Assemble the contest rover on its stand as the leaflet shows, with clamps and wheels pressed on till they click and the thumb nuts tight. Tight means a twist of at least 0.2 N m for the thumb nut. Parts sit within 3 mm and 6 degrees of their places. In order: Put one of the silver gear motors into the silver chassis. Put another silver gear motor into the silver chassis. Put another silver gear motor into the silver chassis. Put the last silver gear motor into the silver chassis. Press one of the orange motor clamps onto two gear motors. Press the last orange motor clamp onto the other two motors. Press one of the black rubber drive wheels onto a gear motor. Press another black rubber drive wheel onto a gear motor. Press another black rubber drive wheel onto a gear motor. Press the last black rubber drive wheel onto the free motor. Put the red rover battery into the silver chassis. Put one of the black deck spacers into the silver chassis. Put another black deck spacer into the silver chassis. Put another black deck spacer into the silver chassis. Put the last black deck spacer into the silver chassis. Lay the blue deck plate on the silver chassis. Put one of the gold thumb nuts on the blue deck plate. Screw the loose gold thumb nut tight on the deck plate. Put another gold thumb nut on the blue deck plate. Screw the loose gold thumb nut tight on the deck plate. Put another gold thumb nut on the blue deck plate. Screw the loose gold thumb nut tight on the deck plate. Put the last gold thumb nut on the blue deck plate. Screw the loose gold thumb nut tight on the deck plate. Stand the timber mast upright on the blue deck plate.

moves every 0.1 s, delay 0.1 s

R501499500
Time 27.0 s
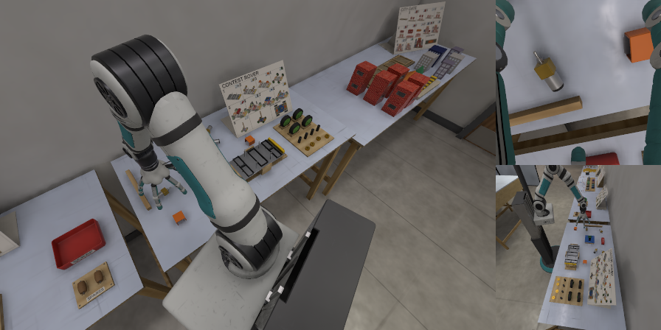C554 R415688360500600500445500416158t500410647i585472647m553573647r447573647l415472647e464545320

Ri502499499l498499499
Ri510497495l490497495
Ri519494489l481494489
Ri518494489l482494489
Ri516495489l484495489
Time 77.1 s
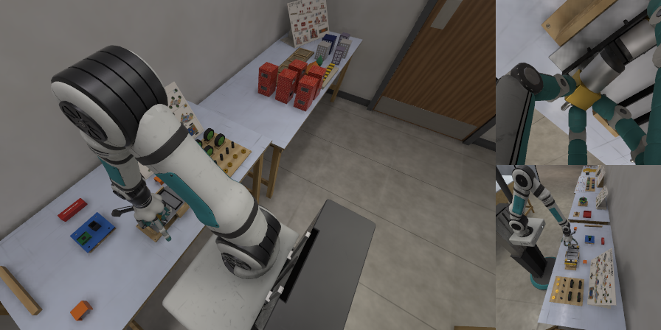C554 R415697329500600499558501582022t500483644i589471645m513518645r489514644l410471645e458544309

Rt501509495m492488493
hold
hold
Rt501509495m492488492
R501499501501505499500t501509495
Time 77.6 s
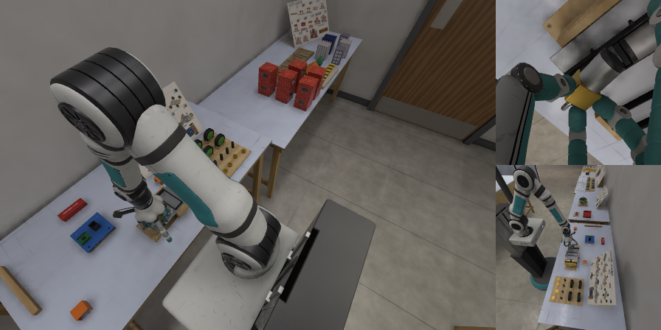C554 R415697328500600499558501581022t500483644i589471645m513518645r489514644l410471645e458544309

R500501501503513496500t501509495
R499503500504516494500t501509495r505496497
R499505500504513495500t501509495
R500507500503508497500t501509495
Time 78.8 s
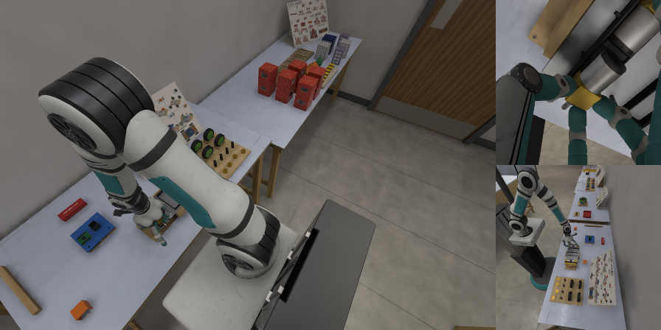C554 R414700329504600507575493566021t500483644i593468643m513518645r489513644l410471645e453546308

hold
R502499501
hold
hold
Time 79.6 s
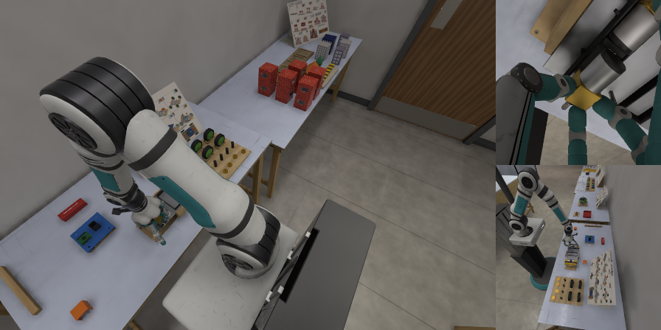C554 R414699329509600503575491566021t500483644i593469643m513518645r489513644l410471645e453547309

R501512501
hold
Ri495501503
R501508502
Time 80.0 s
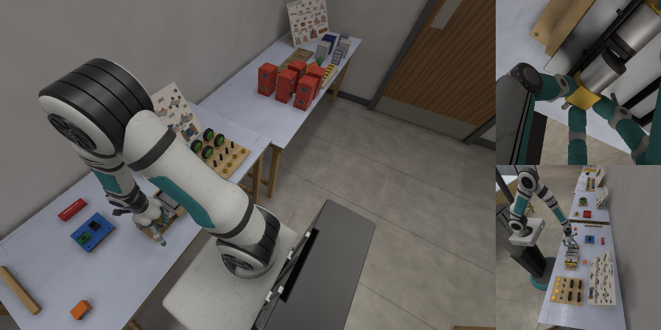C554 R413700329506600505575492566021t500483644i595470642m513518645r489513644l410471645e452547309

R501507502
R501503502
R501499502
hold
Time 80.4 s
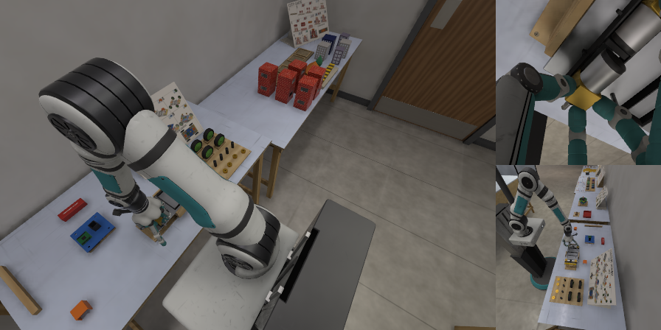C554 R414699329508600504575491566021t500483644i595469642m513518645r489513644l410471645e453547309

Ri494502503
R502502501
hold
hold
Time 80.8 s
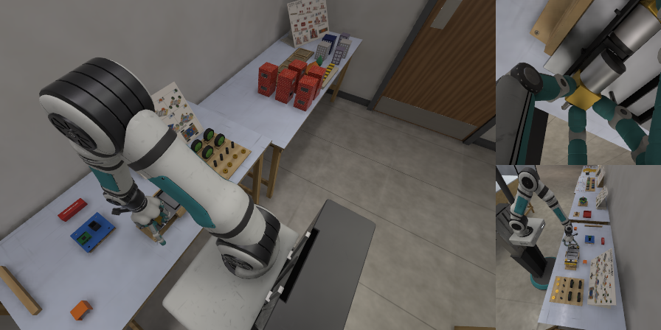C554 R414699329509600503575491566021t500483644i594469642m513518645r489513644l410471645e453547309

R502505501498500495500
R502508501497500494500
R502512501
R502515501i495502503
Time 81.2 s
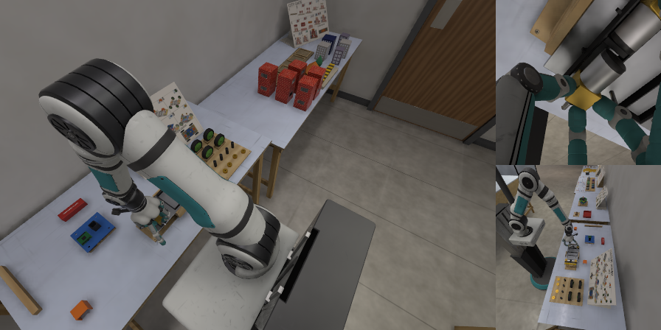C554 R413699329509600504575491566021t500483644i596469641m513518645r489513644l410471645e451547309

hold
R501512502i495501503
hold
hold
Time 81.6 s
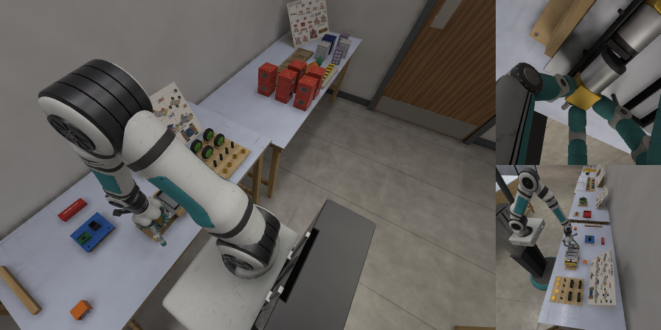C554 R413701329507600505575491566021t500483644i600469639m513518645r489513644l410471645e451548309

R501504503i494501504
R501499503
R501500502
Ri493502504
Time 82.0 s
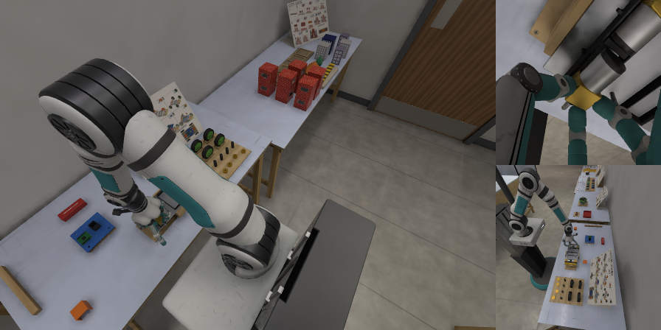C554 R414699329510599503574490566021t500483644i599468640m513518645r489513644l410471645e452547309

R502503501
hold
R502503501
R502499501
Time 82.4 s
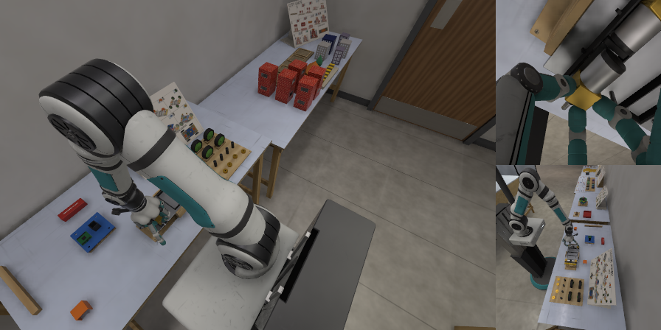C554 R414699329511599503574490566021t500483644i598468640m513518645r489513644l410471645e452547309

R503494501
R503486501
R502481498i494502503
R502486484i495501503
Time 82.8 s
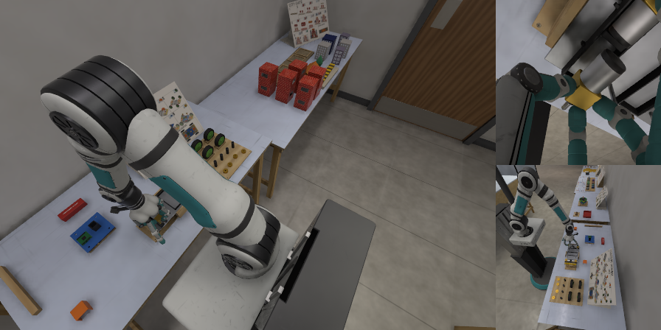C554 R415694328514599501574489566021t500483644i593470643m513518645r489513644l410471645e456545308

R502495469500500501500
R502499458
R502501453501500502500
R502514458
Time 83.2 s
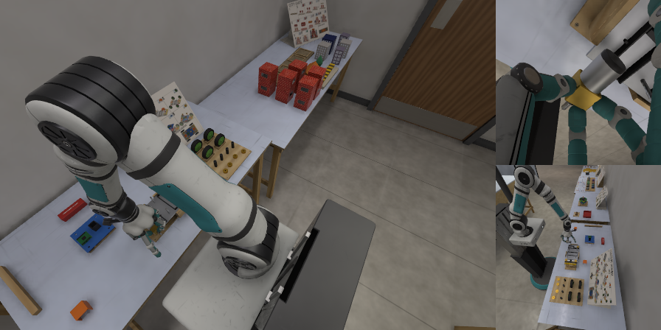C554 R415693312513599502574489566021t500483644i589471645m513518645r489513644l410471645e457543299

R502527469500500502500
R501535480
R501535487
R502528492
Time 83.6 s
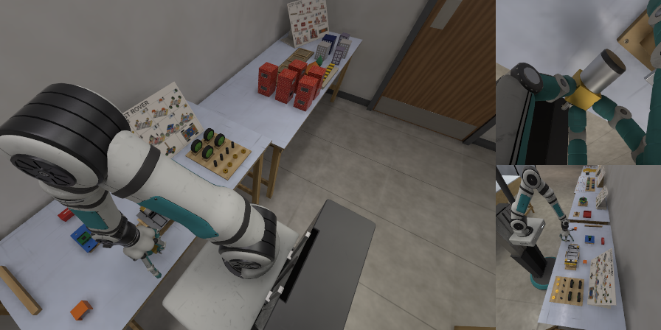C554 R415707301511599503574490566021t500483644i589471645m513518645r489513644l410471645e446550296

R502519495
R502512498
R501507500
R501505500
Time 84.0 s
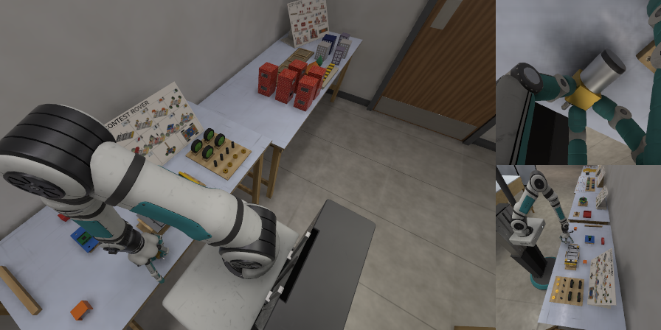C554 R415714300511599503574490566021t500483644i589471645m513518645r489513644l410471645e441555295

R501505500
hold
hold
hold
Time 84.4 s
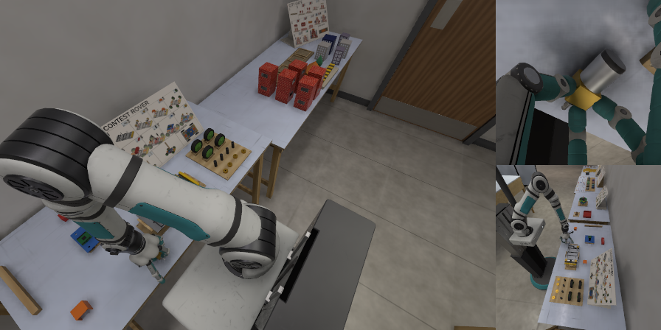C554 R415715300511599502574490566021t500483644i589471645m513518645r489513644l410471645e439556295

hold
R501500500t500505497m496495497r503497498
Rt500499500m500499500r500499500
Rm500501500r500501500
Rm500501500r499501500
Rt500499500m501501500
Rr499502500
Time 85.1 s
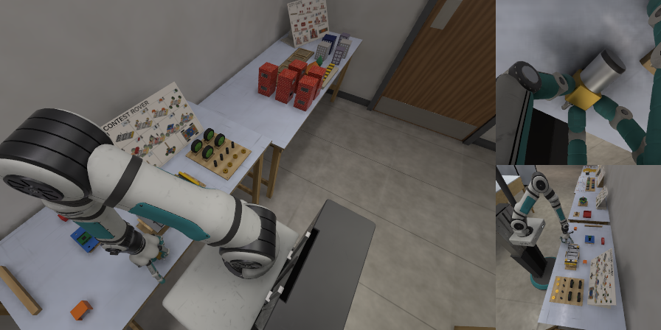C554 R415715300511599502574490566026t500481644i589471645m514520646r488514644l410471645e439556295

Rt500495500i502500499m503503499r497505500l498500499
Rt500493501i512496493m503504500r496507501l489496494
Rt500492502i513496492m503504501r496507502l484495491
Ri513496492m502502501l485495490
R501496501t500497501i512496491r498503502l488496491
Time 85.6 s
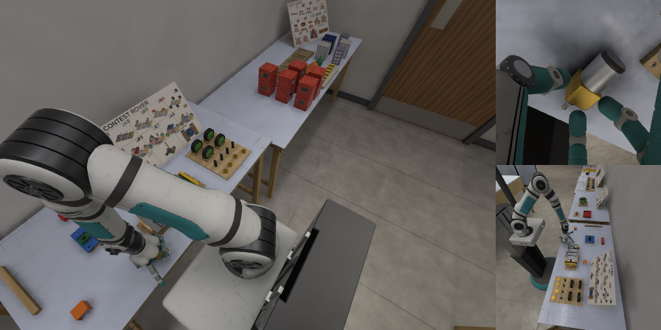C554 R415716300511599502574490566040t500473646i601467638m517524646r484522645l396466637e439556295

R501492501t500498501i510497492r499502501l492497493
R502486500i508497493l494498495
R502481500
R501483501499495502500t500499500m500501501r500501500
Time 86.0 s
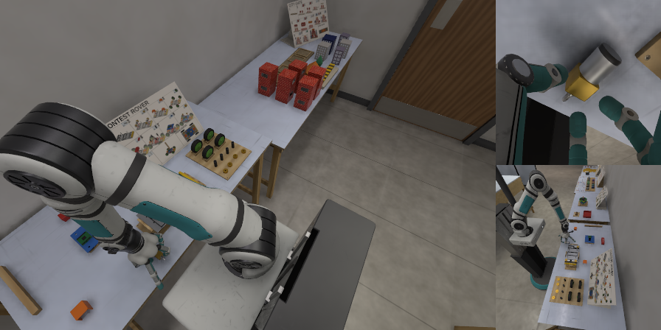C554 R415710300511599502574490566042t500471647i611464630m517524646r483523646l388463630e444552295

R501494503498486506500
R501502504498482508500
R501503504498484506500
R501501503498489504500
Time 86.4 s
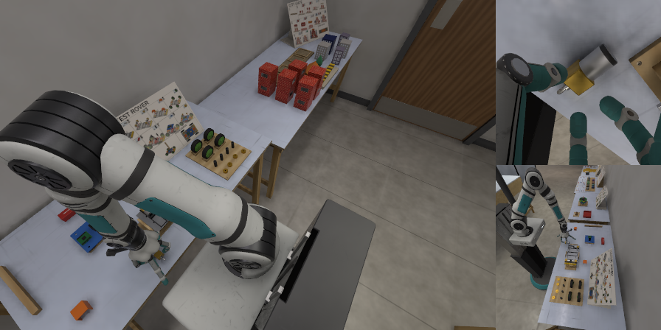C554 R415709301501600501558498581044t500470647i612463629m517525647r483524646l387463629e446550297

hold
hold
hold
R501506500t500501500m499499500
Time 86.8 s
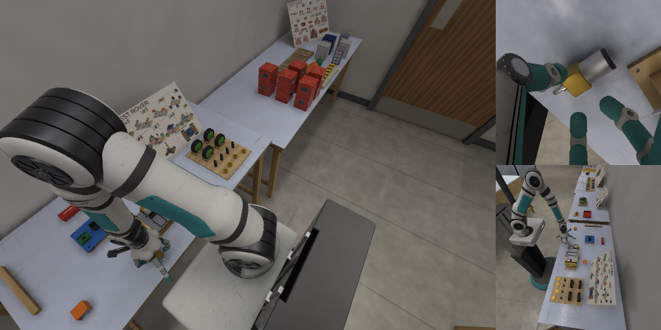C554 R415710301500600500555500584044t500470647i612463629m517525647r483524646l388463629e446550297

R501512500500499500500t500504498i499501501m497496498r502497499
R501513500t500501500i501500500m499498500r500499500
R501511500t500504500m498496500r502497500
R502506500r502497501
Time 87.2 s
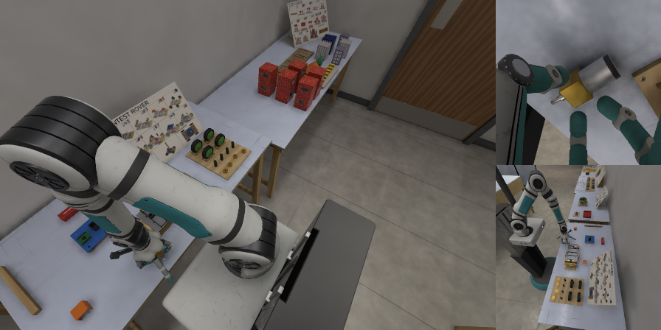C554 R415715301500600500554500584039t500473646i613463629m516522647r484522646l388463629e442554298

Rt500502499m498497499r502498499
R501499500t500508496i496502504m495493496r505493496l502501502
Rt500502501i500501500m499498500r501498500l500500499
Rt500501502i501500499m498498501r501498501l499500499
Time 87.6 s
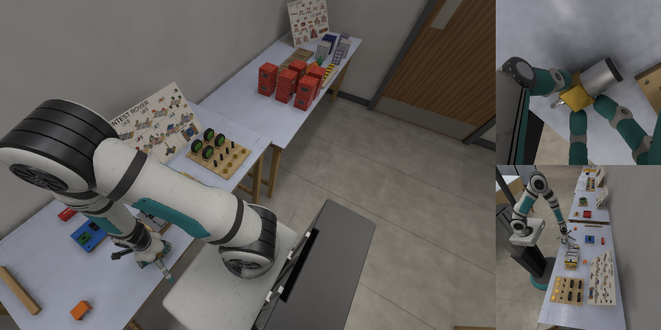C554 R415716301500600500554500584028t500478645i611464631m513518645r487518645l389464631e441554298

Rt500498501i501499498m500500501r499501501l499500499
Rt500505496i497500503m497496497r503496497l503501503
Rt500511493i494502505m494491494r506492495l506502505
Rt500512493i494502505m494491493r506492494l506502505
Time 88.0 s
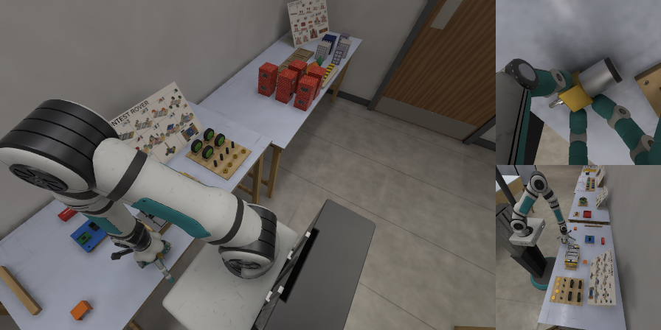C554 R415716301500600500554500584025t500479644i611464631m512517645r488517644l390464632e441554298

Rt500512495i493503506m494490495r505492496l506502505
Ri495502504l506502505
Rr503493497l506502505
Rt500512494i499500501m495490495r504492496l506502504
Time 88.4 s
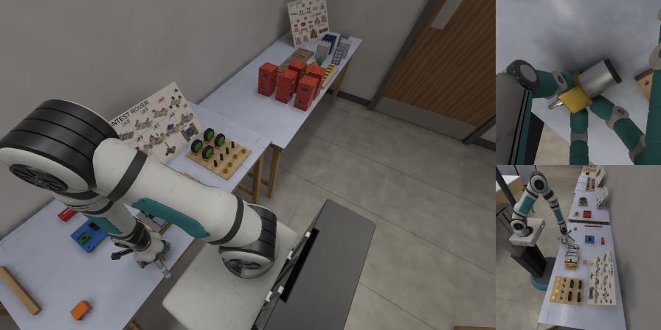C554 R415716301500600500554500584024t500479645i600468640m510516645r489516644l397467638e441554298

Rt500513493m495489495r504491496l506502504
R501498500
R501494500l505502503
R501489500
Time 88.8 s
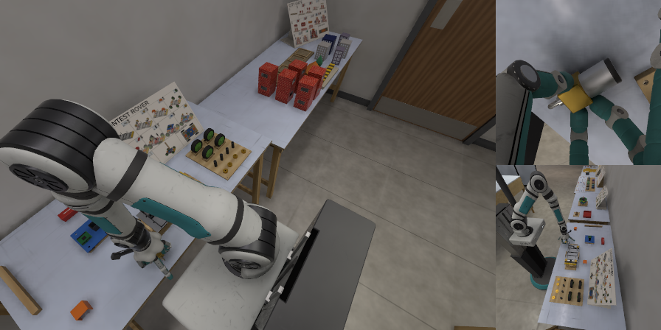C554 R415715301500600500554500584023t500479645i600468640m510516646r490516644l403469642e442554298

R502483500
R502478501i499500500m496489494r503491496l503501502
R501473506
R501470512i498500501
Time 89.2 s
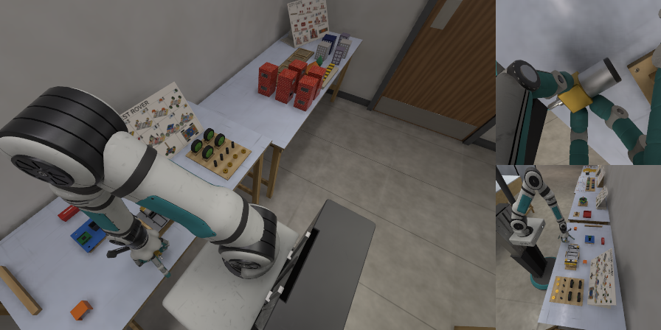C554 R415706302500600500554500584023t500479645i599468640m510516645r490516645l407470644e449547297

R501468519i496501503
R501469526500500501500i495502503m496488494l499500499
R500480536i498501501m497488494
R500494544500499501500i501500499r502491496l500500499
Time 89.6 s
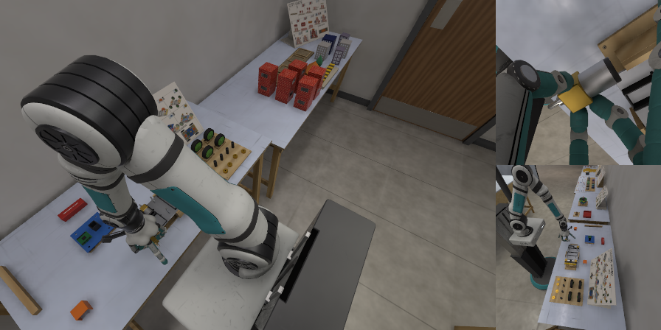C554 R414694314499600500554501584023t500479645i594469643m511516645r490516645l407470644e460541301

R500503542i499500500l502500501
R500506535l503501501
R501508524i497501502l503501501
R501507516i497501502
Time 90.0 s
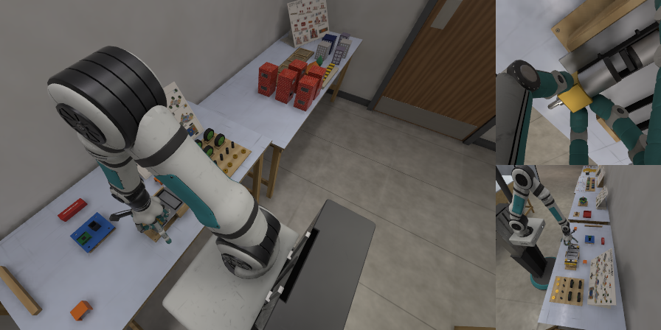C554 R414697328498600499553502585023t500479645i594469643m511516645r490515645l410471645e458544309

R501504508
Ri499500500
hold
hold
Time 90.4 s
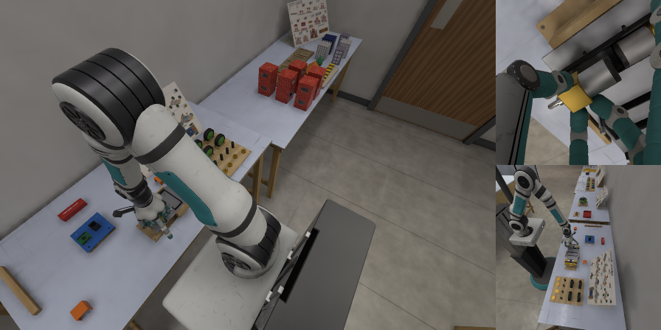C554 R414698330498600500553501585023t500479645i592470644m511516645r490515645l411471645e457545310

R502503500501500502500i498501500m497488494r501490496
R502507500502500503500
R502509500
R502509500
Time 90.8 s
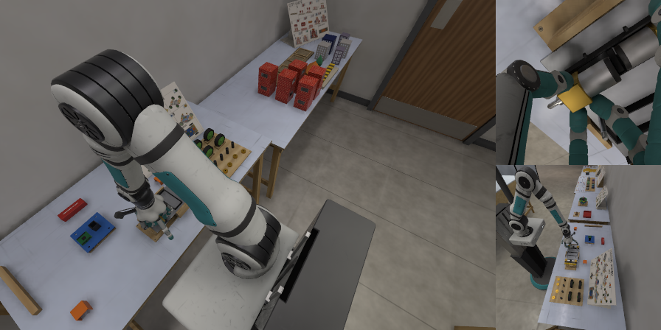C554 R414701330496600501553501585023t500479645i589471644m511516645r489515645l411471645e456546311

R501505500500500501500
hold
hold
R502500500t500510495i500500501m498491496r501493497
Rt500504498i500500501m499497499r500498499
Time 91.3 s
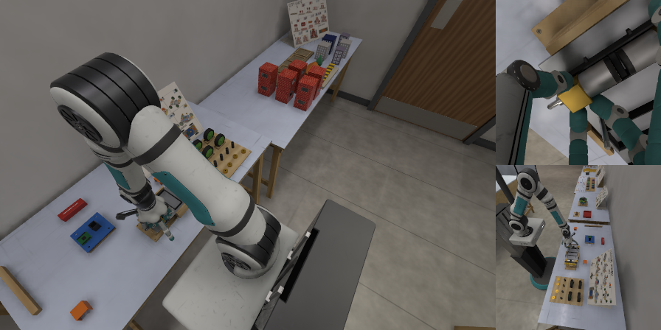C554 R414702330495600501553501585024t500478645i590471645m511516646r489516645l411471645e455547312

Rt500499500i499500500m500501500r500501500
Ri499500500r499501500
Rt500499500m501501500
Rr499501500
R502499500t500499500i504499498m502502500r497502501l497499499
R502495500m503502500
R501489500t500499500r497502501
R501483500m501501500r499501500
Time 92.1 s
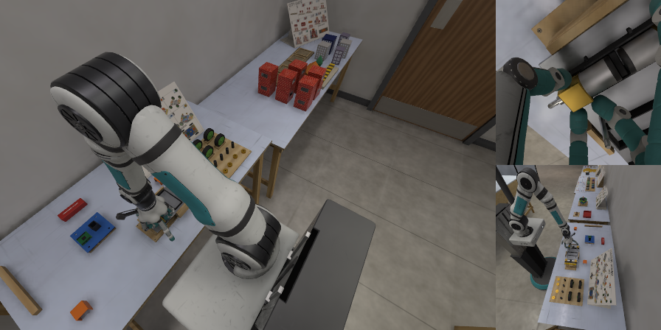C554 R414701330495600501553501585030t500476646i592470643m513519645r487518645l408470644e456545311

R500480498t500498500i508497496m502502500r499502500l492497495
R492486487t500494501i512496493m504505501r496506501l487496492
R482495475t500490501i513496492m506508501r494509501l485495490
R474499464500501499500t500488501i512496491m507510501r493510501l487496491
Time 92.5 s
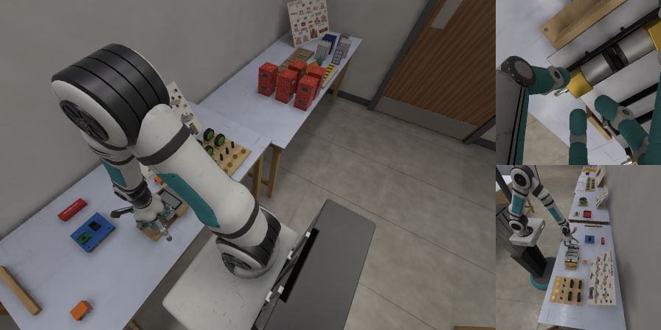C554 R411695326495600502553501585039t500472646i601467639m516522646r484522646l399467639e458543306

R470499458t500492500i509497493l491497493
R468499455499501499500i506498495
R469499455i503499497r498502500
R469499455499501500500l499500499
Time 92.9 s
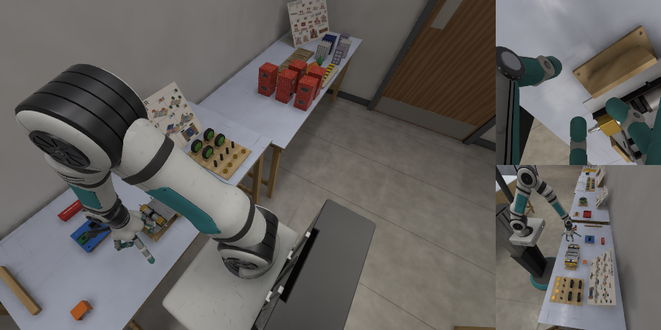C554 R398695308497600502555500584059t500462647i612464630m522530647r478530646l388464630e452546297

R468499455499501500500i501500499
R468499455499501500500i503499497
R469499455499501500500l498499498
R469500456499501500500
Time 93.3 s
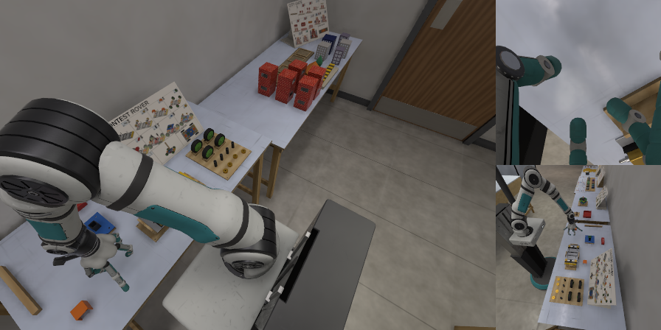C554 R384695288498600501556500583060t500462647i611464631m522531647r478530646l389464631e445551287

R470503456499501499500
R471510458499501500500l499500499
R473517461499501500500
R476522467499501500500
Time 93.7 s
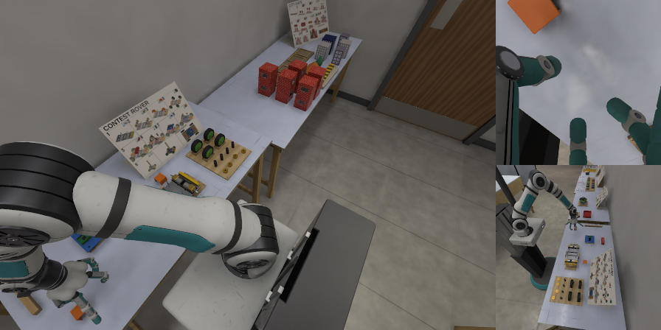C554 R370698269499600501557500582060t500462647i611464631m522531647r478530646l387463629e436560278

R480523472
R486519479l498499498
R492512486
R497505494
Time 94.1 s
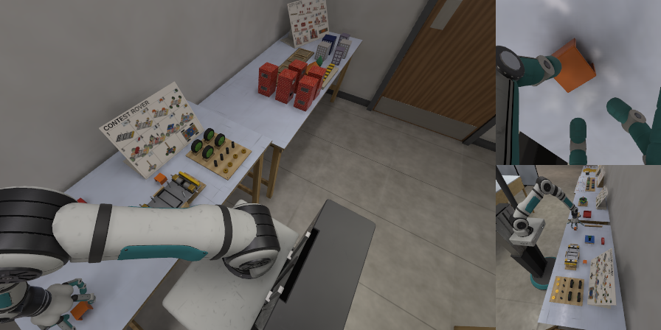C554 R362708258500600501558499582060t500462647i611464631m522531647r478530646l388464630e430570273

Rl500500499
hold
hold
R501504501500501500500t500502500i502500498m499499500r501499500
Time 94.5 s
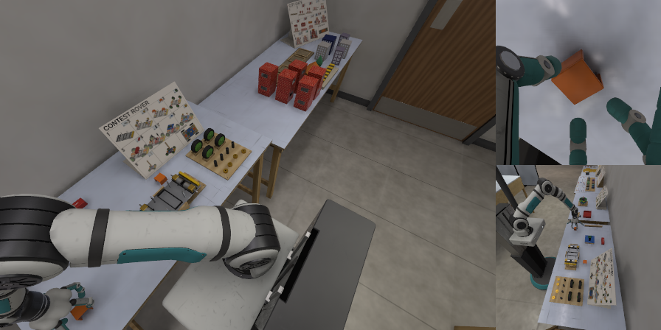C554 R361708257500600500558500582060t500462647i611464631m522531647r478530646l388464629e429571272

R501510501499501499500t500502499i501500499m498498499l499500500
R501512501t500508498i499500500m496494498r504495498l501500501
R501509501t500502500i502499498m499498500r501498500l500500501
R502505501m500499500r501499500
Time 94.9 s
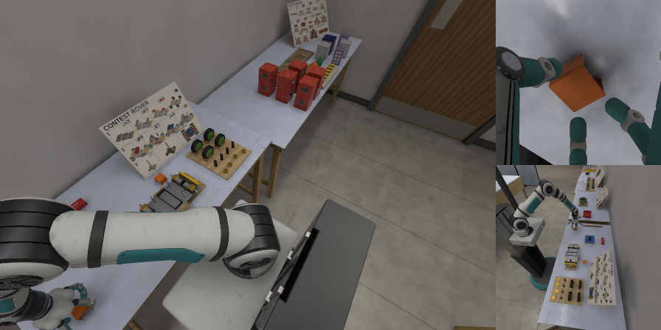C554 R361713257501600499559500581052t500467645i609465633m520527646r480528646l388464629e427574272

Rt500505499i502499498m497495499r504495499l503501503
Rt500501501i503499497m500500501r501499501l501500500
Rt500503499m498498499r501498499l501500501
Rt500507497i500501500m496495498r503495498l504501503
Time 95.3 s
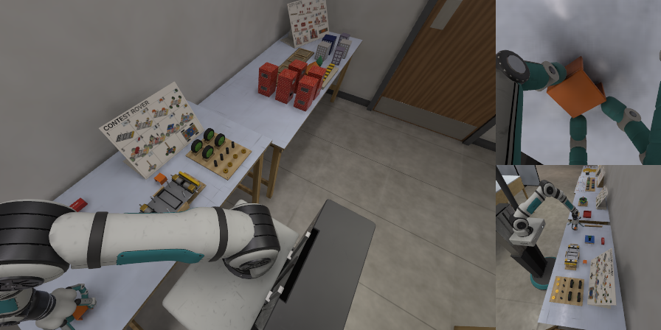C554 R361714257500600499559500581047t500468646i609464632m519525646r481526646l389464631e427574273

Rt500515494i497501502m492489495r508490495l506502505
Rt500514494i495502504m492489495r508490495
Ri495501504m494490496r506490496l506502505
Ri497501502l506502504
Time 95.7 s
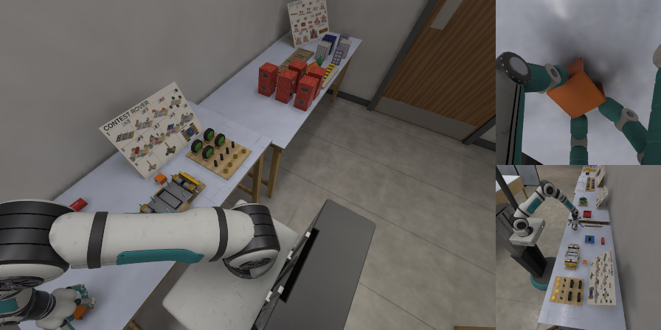C554 R361714257500600499559500581041t500471645i603467638m516524645r484524645l394465635e427574273

Rm495490496l506502504
Ri499500501l506502504
Ri497501502l506502504
R501498500i496501502m495489496l507502504
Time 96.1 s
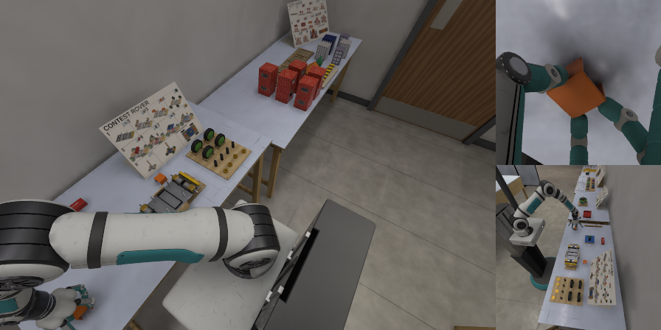C554 R361714257501600499559500581041t500471645i600467639m516524645r484524645l401468640e427574272

R501494500i498501501r504490496l507502504
R501488500i498501501
R501482500i496501502m495489495l504502502
R502478501
